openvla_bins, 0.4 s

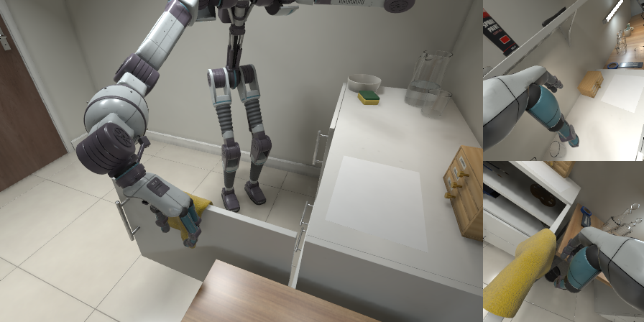R -156 170 634, 2 82 57, 92 21 -34, 53, tips 21 21 154, 30 94 156, 6 95 155. L 482 -510 714, 10 89 45, -49 -35 80, 119, tips 22 14 152, 30 -130 154, 6 -130 154. Camera 1333, -2 -81 -58

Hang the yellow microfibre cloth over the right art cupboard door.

122 125 116 128 128 128 152 128 131 128 128 127 129 128 131 128 128 128 128 128 128 128 255 128 128 128 128 128 128 128 128 128
